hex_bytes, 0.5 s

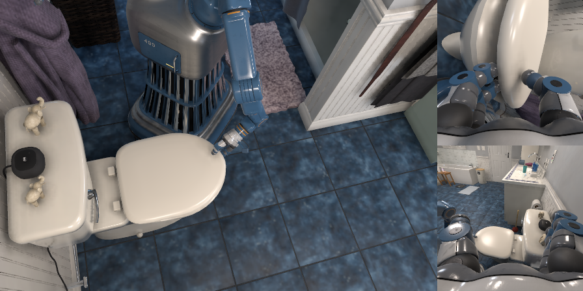R -357 728 790, 41 18 -89, -91 0 -42, 115, tips 0 -72 116, 15 70 117, -15 70 117. L 117 1373 617, -69 50 -53, -40 -87 -30, 29, tips 0 28 116, 15 -24 117, -16 -24 117. Camera 1828, 8 90 42, 100 -9 0

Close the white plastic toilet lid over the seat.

80080080080080080000080080080080080080080080080080174A79B800800800BD48008008008007F47FF80D7F47FD
